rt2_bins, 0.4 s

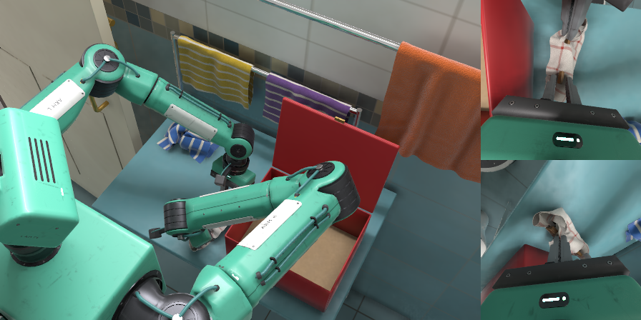R 421 -30 51, 40 0 -92, 50 83 22, 2. L 520 -38 62, -32 1 -95, 7 100 -2, 20. Base. Camera -87 -480 1328, 48 31 -82, 53 -85 -1

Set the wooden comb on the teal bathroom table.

0 128 128 128 128 128 128 244 124 129 120 128 128 128 208 128 128 128
